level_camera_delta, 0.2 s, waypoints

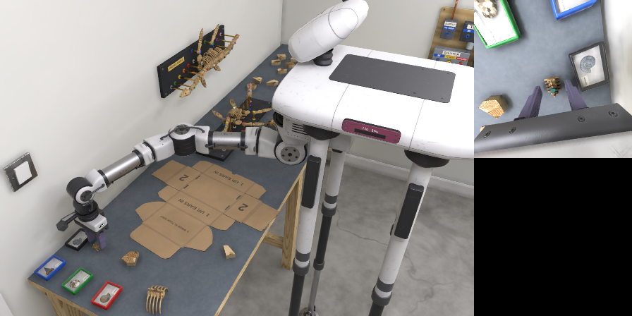R -475 1034 935, 0 100 0, -83 0 56, 45. Base. Camera 1062, -1 60 80, 100 1 0

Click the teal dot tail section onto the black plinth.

R500513501500500500500
